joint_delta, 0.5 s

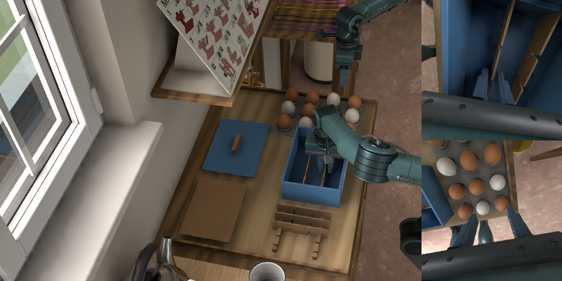R joints 121 74 -114 116 -81 91 -129, 384 -341 171, 0 0 -100, -18 -98 0, 53. L joints 100 -6 -117 74 -71 66 -28, 446 -81 43, -1 0 -100, 98 -19 -1, 14. Torso joints 398. Base. Camera 513 1111 1428, 15 -68 -72, -99 -10 -11

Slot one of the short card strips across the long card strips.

R501500500500501501500500 L538511521516521526497500
